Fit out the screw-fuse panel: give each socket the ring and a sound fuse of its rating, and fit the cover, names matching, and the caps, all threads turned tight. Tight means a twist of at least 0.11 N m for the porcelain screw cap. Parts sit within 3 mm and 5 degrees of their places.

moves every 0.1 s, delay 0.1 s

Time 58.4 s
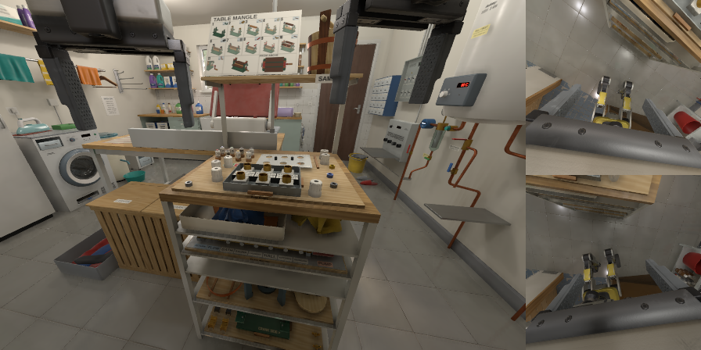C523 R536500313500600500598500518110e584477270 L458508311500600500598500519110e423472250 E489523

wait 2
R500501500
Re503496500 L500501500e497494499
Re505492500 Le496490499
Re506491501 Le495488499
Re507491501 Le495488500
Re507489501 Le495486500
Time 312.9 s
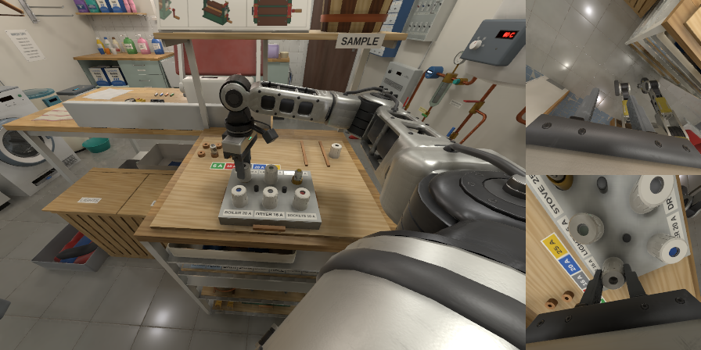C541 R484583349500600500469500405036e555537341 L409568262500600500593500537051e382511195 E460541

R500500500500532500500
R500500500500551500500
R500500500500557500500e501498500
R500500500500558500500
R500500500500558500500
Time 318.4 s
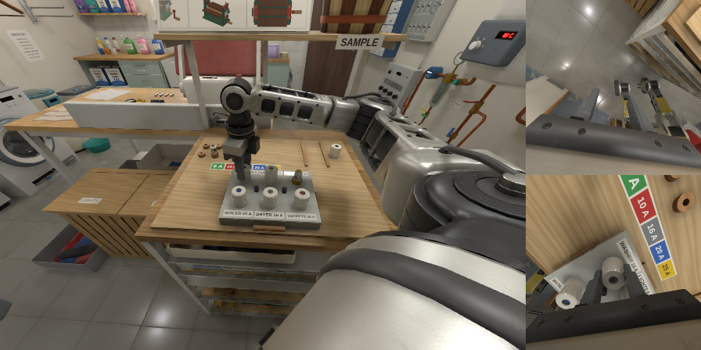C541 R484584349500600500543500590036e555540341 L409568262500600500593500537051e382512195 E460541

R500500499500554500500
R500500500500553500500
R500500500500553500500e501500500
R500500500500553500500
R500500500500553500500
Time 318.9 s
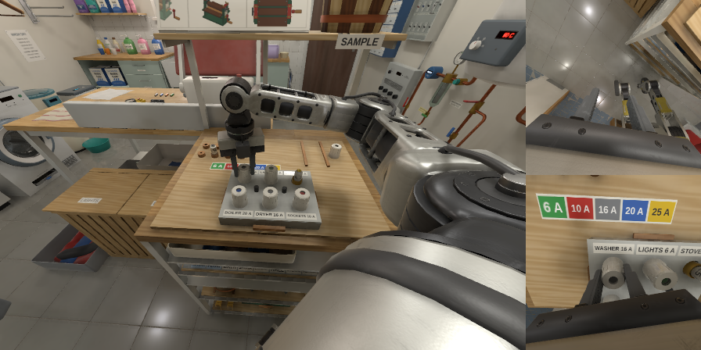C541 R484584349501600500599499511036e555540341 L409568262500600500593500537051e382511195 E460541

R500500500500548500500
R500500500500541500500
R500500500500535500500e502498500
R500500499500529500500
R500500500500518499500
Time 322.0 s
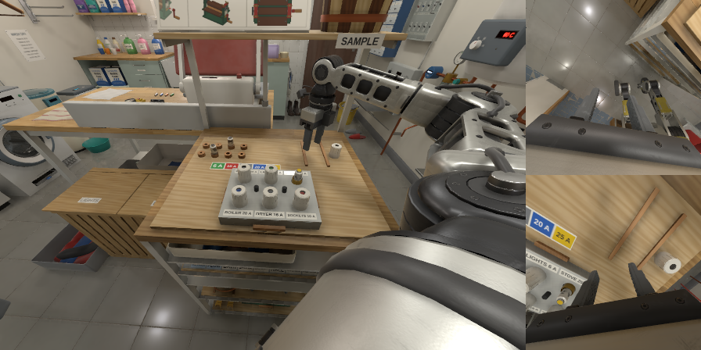C541 R541578379500600500568500573053e587533325 L409568262500600500593500537051e382511195 E460541

R547508524500461500500
R544508523500463500500
R538508520501467499500
R524508513501479499500
R510507506
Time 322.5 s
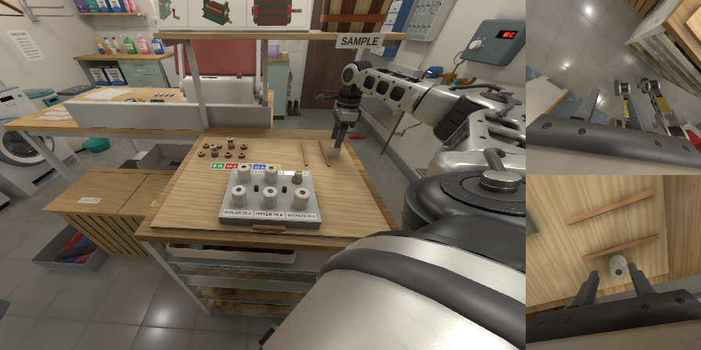C541 R564583391500600500509500600053e589532323 L409568262500600500593500537051e382511195 E460541

R502505502500498500500
hold
hold
hold
hold
R499507500
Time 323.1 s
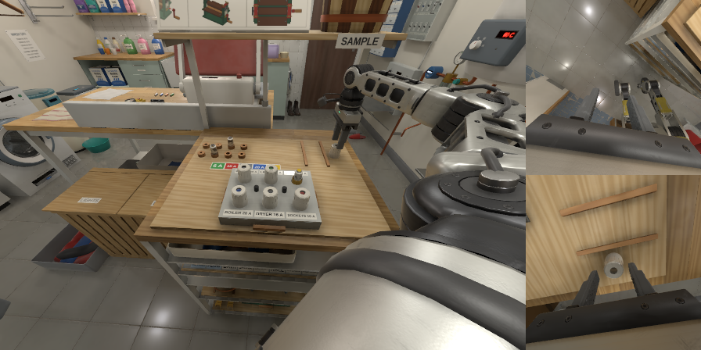C541 R566584392500600499505501600053e589533324 L409568262500600500593500537051e382511195 E460541

R499513500
R500517500
R500516500501501500500
R500511500
R500505500500500500500
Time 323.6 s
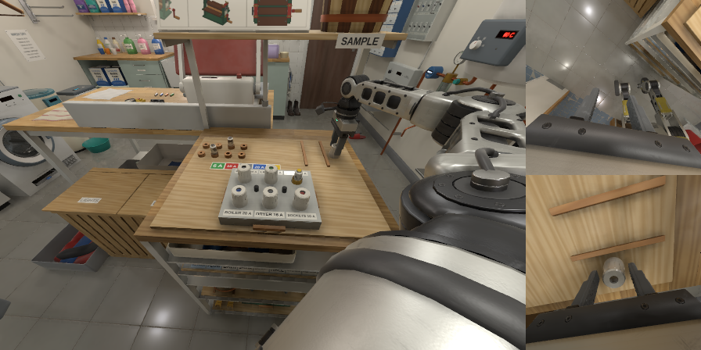C541 R565592392500600500506500600053e589533323 L409568262500600500593500537051e382511195 E460541

hold
hold
R500500500500500500478
hold
hold
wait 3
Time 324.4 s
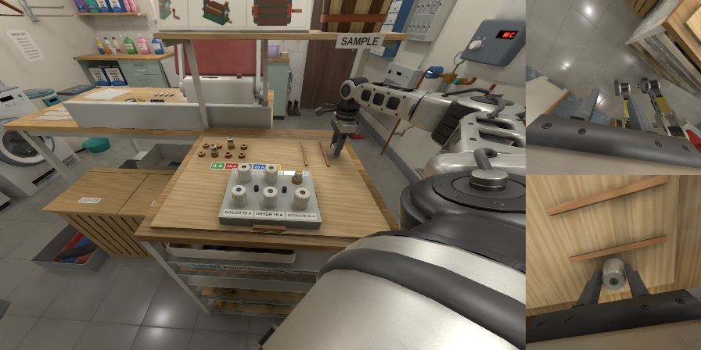C541 R566592392500600500506500600035e589534324 L409568262500600500593500537051e382511195 E460541

hold
R500500500500500500495
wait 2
R498491498500492500500
R495482495500481500500
R486476485500467500500
R476474475500454500500
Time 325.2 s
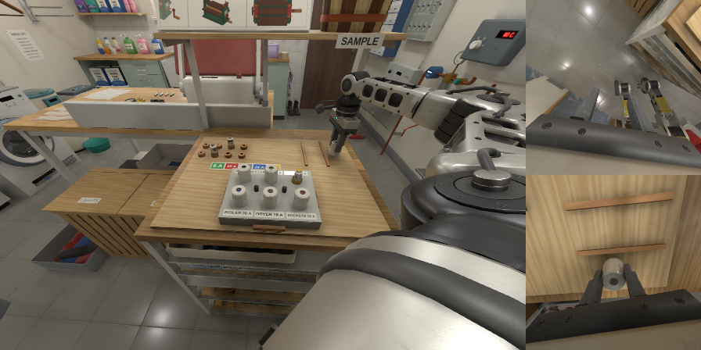C541 R564587390500600500485500599036e590533323 L409568262500600500593500537051e382511195 E460541

R471477469500449500500
R468482466500448500500
R467486465499447500500
R466488465499447500500
R466488465499448500500
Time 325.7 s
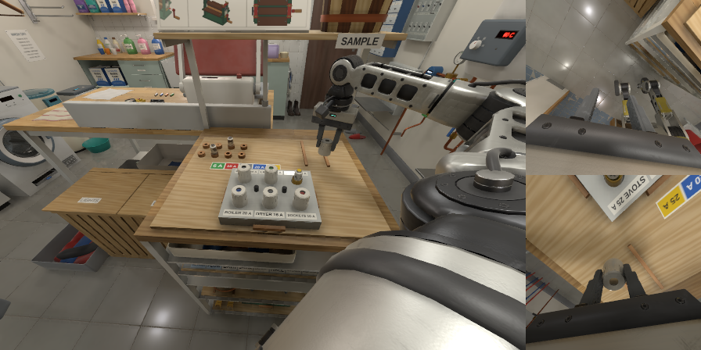C541 R547577372501600501409500541036e594530318 L409568262500600500593500537051e382511195 E460541

R467488464499448501500
R467488465499447501500
R467488466500448500500
R470492470500455500500
R476497475499464500500
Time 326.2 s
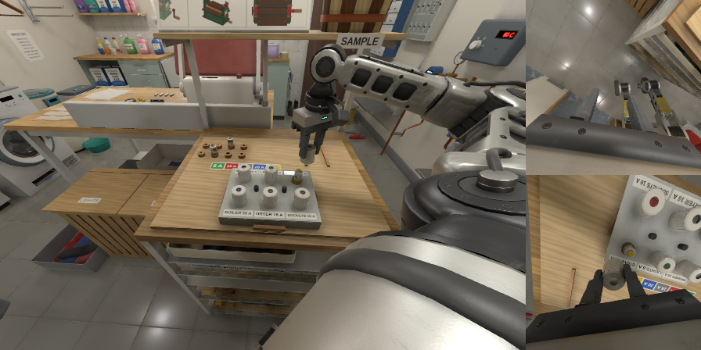C541 R530571354500600501411501454036e592530320 L409568262500600500593500537051e382511195 E460541

R486503485499480500500
R494508494
R499506499500499501500
R500502500
hold
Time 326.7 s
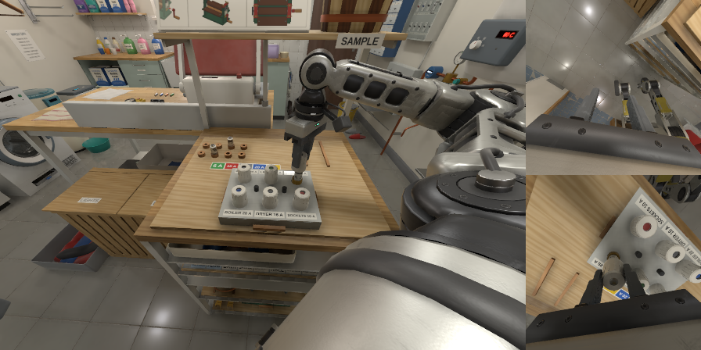C541 R523572347500600500433500426036e590532323 L409568262500600500593500537051e382511195 E460541

hold
R501508500
R502515499
R502519499
R500519500
R500514500
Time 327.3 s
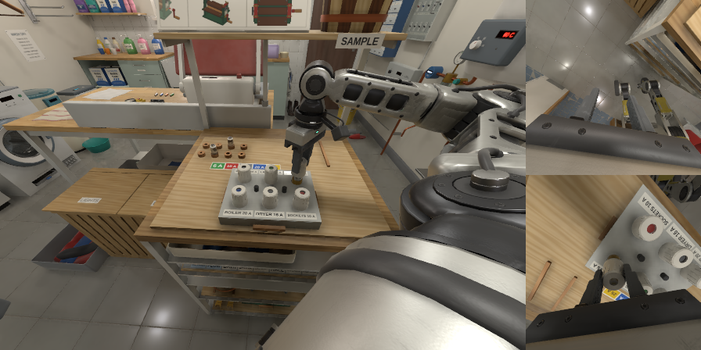C541 R524578347499600501433500426036e591531322 L409568262500600500593500537051e382511195 E460541

R500507500
hold
hold
R500502500500524500500
R499502500500548500500
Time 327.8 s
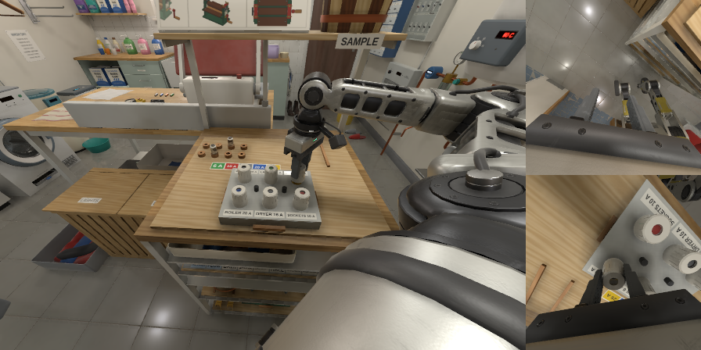C541 R524581347499600500433500426036e591532321 L409568262500600500593500537051e382511195 E460541

R499502500500556500500
R499502501500556500500
R499502501499556500500
R499502501500557500500
R500502501500557500500
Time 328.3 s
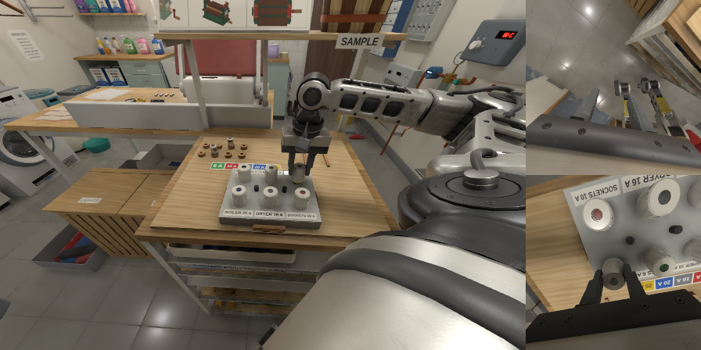C541 R523581347500600501400500505036e591532322 L409568262500600500593500537051e382511195 E460541

R500502501500557500500
R500502502500557500500
R500502502500557500500
R501502502500557500500
R501502501500556500500
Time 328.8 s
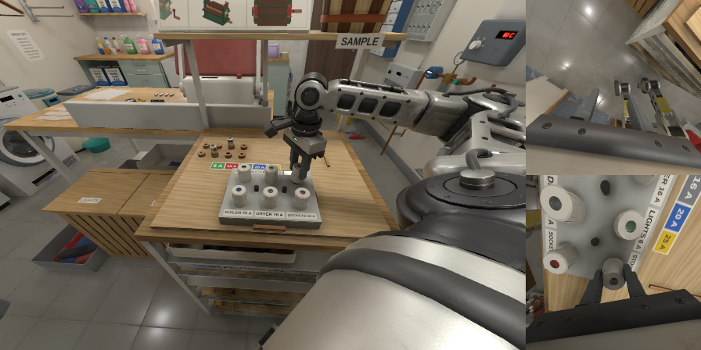C541 R522581347501600500467500594036e590533323 L409568262500600500593500537051e382511195 E460541

R501502501500556500500
R502502501500557500500
R502502501500557500500
R502502500500557500500
R502502500500557500500
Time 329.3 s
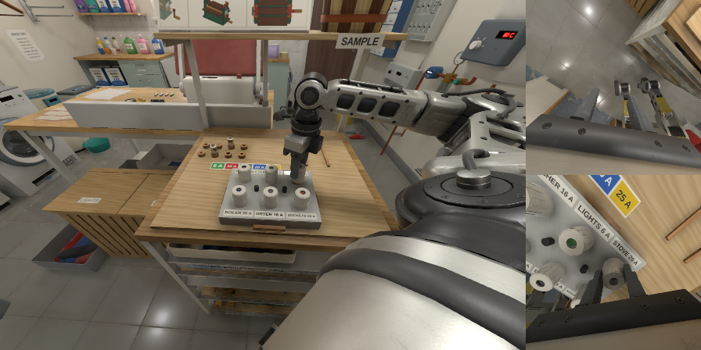C541 R523582348500600500567500574036e590533323 L409568262500600500593500537051e382511195 E460541

R502502500500556500500
R502502499500556500500
R502502499500557500500
R501502499500557500500
R501502499500557500500
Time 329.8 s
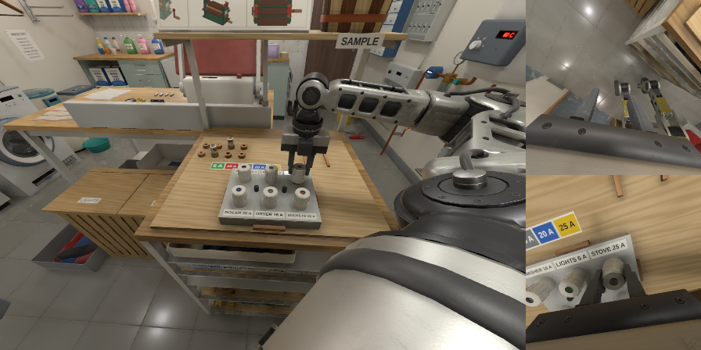C541 R523582348500600499597500477036e591533322 L409568262500600500593500537051e382511195 E460541

R501502499500556500500
R501502499500556500500
R500502499500557500500
R500502499500553500500
R500502499500533500500
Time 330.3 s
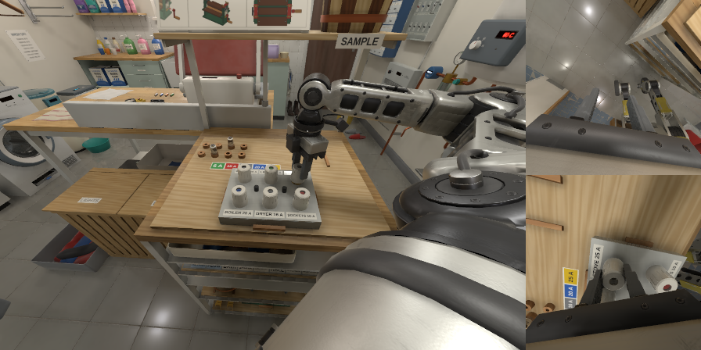C541 R524582347499600500536500407036e591532322 L409568262500600500593500537051e382511195 E460541

hold
hold
hold
R500500500
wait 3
R500500500500500500512
hold
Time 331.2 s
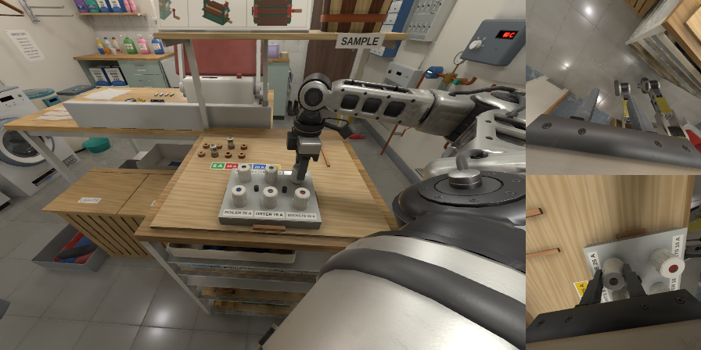C541 R524582347499600500498500400036e591532321 L409568262500600500593500537051e382511195 E460541

hold
hold
R500500500500491500500
R500501500500469499500
R499502500500450499500
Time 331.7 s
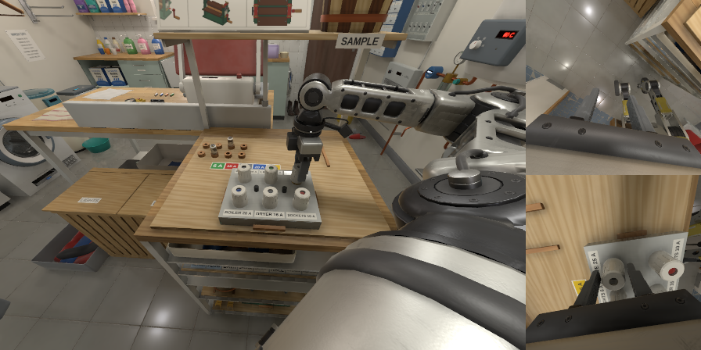C541 R524582347499600500510500401048e591532321 L409568262500600500593500537051e382511195 E460541

R499501500500443500500
R500500500500442500500
R500500500500442500500
R500501500500442500500
R500500500500443500500
